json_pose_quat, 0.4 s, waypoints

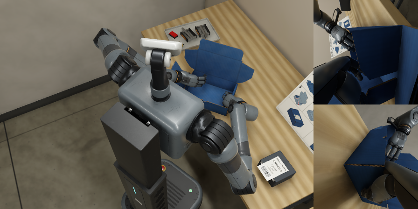R 508 -91 832, 69 12 -71, -16 99 1, 6, tips 17 46 123, 25 67 124, 6 69 124, -15 70 121. L 496 141 864, 84 11 -54, -12 99 2, 70, tips 17 1 122, 27 -87 124, 6 -85 125, -16 -86 121. Base. Camera -396 -409 2219, 39 38 -84, 64 -76 -5
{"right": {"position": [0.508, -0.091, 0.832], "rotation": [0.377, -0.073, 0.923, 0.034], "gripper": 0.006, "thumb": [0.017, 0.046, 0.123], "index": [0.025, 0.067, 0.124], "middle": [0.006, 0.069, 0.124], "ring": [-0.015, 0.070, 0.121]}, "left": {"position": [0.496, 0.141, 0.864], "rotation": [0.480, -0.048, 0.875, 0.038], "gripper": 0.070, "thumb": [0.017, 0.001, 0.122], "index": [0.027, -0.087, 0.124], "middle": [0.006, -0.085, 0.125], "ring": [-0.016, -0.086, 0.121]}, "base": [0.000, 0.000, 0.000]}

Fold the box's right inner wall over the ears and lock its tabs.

{"right": {"position": [0.511, -0.090, 0.831], "gripper": 0.000, "thumb": [0.019, 0.059, 0.118], "index": [0.025, 0.064, 0.123], "middle": [0.006, 0.067, 0.124], "ring": [-0.015, 0.067, 0.120]}, "left": {"position": [0.498, 0.142, 0.862], "rotation": [0.479, -0.048, 0.876, 0.038], "thumb": [0.017, -0.003, 0.123], "index": [0.027, -0.089, 0.124], "middle": [0.006, -0.090, 0.124], "ring": [-0.017, -0.090, 0.121]}}
